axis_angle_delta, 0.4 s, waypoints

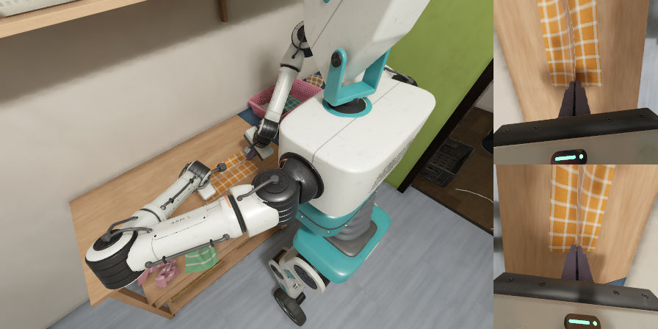R 429 11 49, 47 1 -88, 88 -6 46, 2. L 435 269 49, 46 -8 -88, -89 2 -46, 2. Base. Camera -118 419 773, 54 -38 -75, -66 -75 -9

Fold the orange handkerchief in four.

right position: -2.4 0.2 -2.1; rotation: 0.03 -1.00 0.00 2.0; gripper: 0.0
left position: -2.3 0.1 -2.1; rotation: 0.11 -0.97 0.22 2.1; gripper: 0.0
base: 0.0 0.0 0.0
